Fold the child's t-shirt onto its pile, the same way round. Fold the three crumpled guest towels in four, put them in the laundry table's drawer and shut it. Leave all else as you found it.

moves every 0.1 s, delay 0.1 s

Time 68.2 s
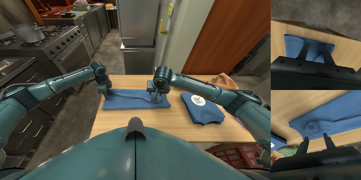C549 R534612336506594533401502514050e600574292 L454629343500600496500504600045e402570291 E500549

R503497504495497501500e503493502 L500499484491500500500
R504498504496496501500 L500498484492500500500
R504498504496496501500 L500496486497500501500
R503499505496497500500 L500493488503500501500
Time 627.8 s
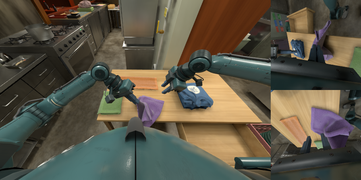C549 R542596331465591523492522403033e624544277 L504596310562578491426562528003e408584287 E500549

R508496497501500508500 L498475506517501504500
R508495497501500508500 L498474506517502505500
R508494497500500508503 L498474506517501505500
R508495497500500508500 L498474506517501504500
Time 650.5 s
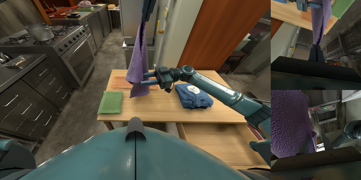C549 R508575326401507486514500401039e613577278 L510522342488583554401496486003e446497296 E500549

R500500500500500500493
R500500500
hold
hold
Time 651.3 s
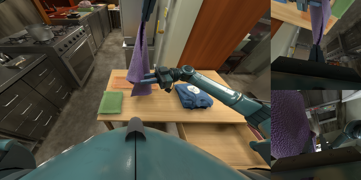C549 R508575326401507486514500401016e613577278 L510522342488583554401496486003e446497296 E500549

R500500500500500500493
hold
hold
hold
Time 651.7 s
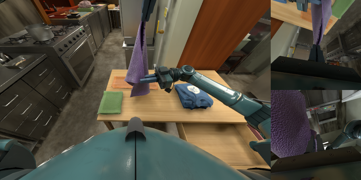C549 R508575326401507486514500401008e613577278 L510522342488583554401496486003e446497296 E500549

R500500500500500500495
hold
hold
hold
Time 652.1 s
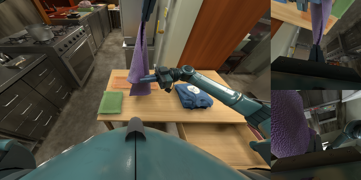C549 R508575326401507486514500401003e613577278 L510522342488583554401496486003e446497296 E500549

hold
hold
hold
hold
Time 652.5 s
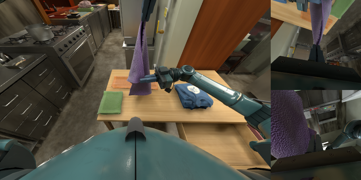C549 R508575326401507486514500401003e613577278 L510522342488583554401496486003e446497296 E500549

hold
hold
hold
R504497499501501498500 L499500499500502501500
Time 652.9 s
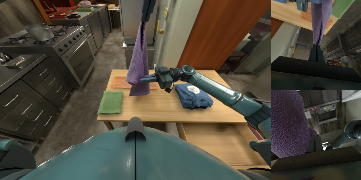C549 R508575326401507486514500401003e613577278 L510522342488583554401496486003e446497296 E500549

R508494498501503496500 L498500498500504501500
R510493497501504495500 L497500497500505501500
R511493497501504494500 L497500497501506502500
R512492498502504494500 L497500497501507503500
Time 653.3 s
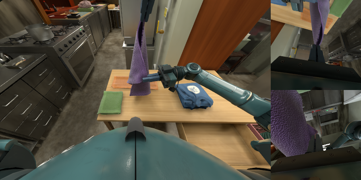C549 R512573325401514492508501400003e618572275 L509522341491582556400493494003e443497296 E500549

R513491497502504494500 L497500497500507503500
R514491497502505493500 L497500497500508502500
R514491497502506492500 L497501496500509502500
R514490497502506492500 L496501495501510503500
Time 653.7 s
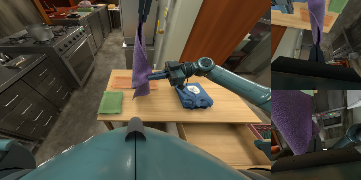C549 R518568323403525500501503400003e624564271 L507522339495582557401490506003e439497296 E500549

R515490497503506492500 L496501495501510504500
R515490496503506491500 L496501495500510504500
R515490496502506491500 L497501495500510503500
R515490497502507491500 L496501495501511503500e488500498
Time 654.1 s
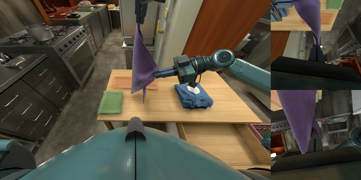C549 R525564322408537510493508401003e629556266 L506522337499581559403484521003e435498296 E500549

R515489497503507490500 L496501495501511503500
R515489497503507490500 L496501494500511504500
R515490498503507490500 L496501494500512504500
R515490498503507490500 L496501494501512503500
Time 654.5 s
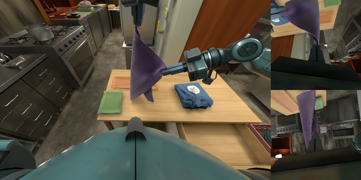C549 R532559321416550521483514402003e632549260 L504523334505581559410479537003e429499295 E500549

R514489497503507490500 L496502494501511503500
R513490497503507490500 L496502493501512504500
R513491498503507490500 L496502493501512505500
R513491498504505489500 L496503494502511505500
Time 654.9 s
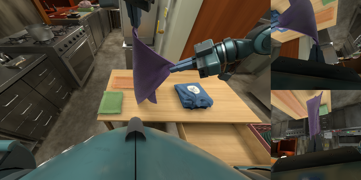C549 R538555319427561532476521405003e634545258 L502524331511580559419473552003e424501295 E500549

R512490498504504489500e501490500 L496503493503510505500
R511490498505504489500 L497504493503510506500
R511492498505503488500 L497505493503511506500
R511492498505502488500 L496507493503511506500
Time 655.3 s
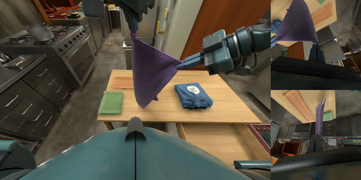C549 R543551318441570541475532409003e633542258 L501526328514578561431464562003e421503295 E500549

R511492499505502489500 L496507493503510506500
R510492499505503489500 L496507492503509506500
R509492498505503489500 L497508492503509506500
R509493499505502489500 L496508493503510506500
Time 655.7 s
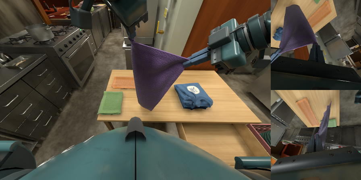C549 R547547318455575548478543412003e632539261 L499530325516576562444455570003e417504294 E500549

R509493499505502490500 L496509493503510505500
R508493499505502490500 L497509492503509505500
R508494499505502490500 L497509492503508505500e493501496
R507495499504502491500e496491505 L497509493503508505500
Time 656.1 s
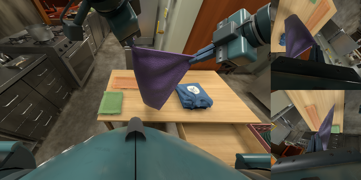C549 R551544317468577555482552417003e631536264 L498533322520575563458448574003e414506294 E500549

R507494499504502491500e497492505 L497508494503508505500
R506494499504502492500e497493505 L496508494502507505500
R506495500504502492500 L496508494502506505500
R506496500503502493500 L497508495502506504500
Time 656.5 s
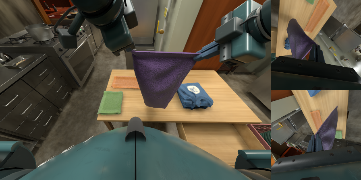C549 R553542317480577560487559420003e629532267 L497537319523574564470443576003e411507293 E500549

R505496499503502493500 L497508495502505504500
R504497500503502494500 L496507496502504504500
R504497500502502495500 L496506497502504504500
R503498500501501497500 L497504498
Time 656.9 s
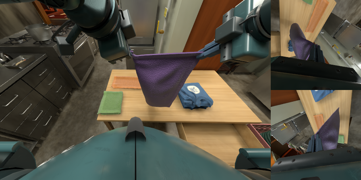C549 R554540317488576564490563423003e628530269 L497539317524573564479439577003e410508293 E500549

hold
hold
hold
hold
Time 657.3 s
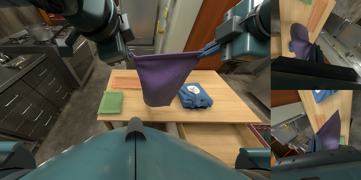C549 R555540317489576564491563423003e628530270 L496540316524573564480439577003e409509293 E500549

hold
hold
hold
hold
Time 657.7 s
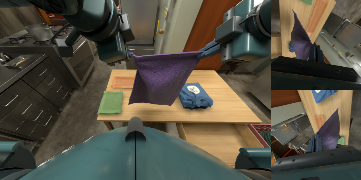C549 R555540317489576564491563423003e628530270 L496540316524573564480439577003e409509293 E500549

hold
hold
hold
hold
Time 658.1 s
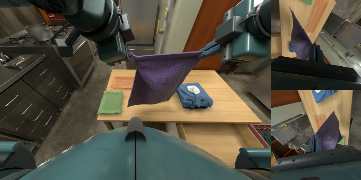C549 R555540317489576564491563423003e628530270 L496540316524573564480439577003e409509293 E500549

hold
hold
hold
hold
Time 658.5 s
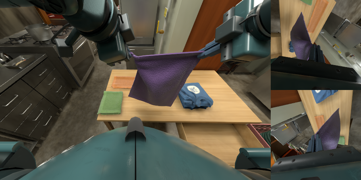C549 R555540317489576564491563423003e628530270 L496540316524573564480439577003e409509293 E500549

hold
hold
hold
hold
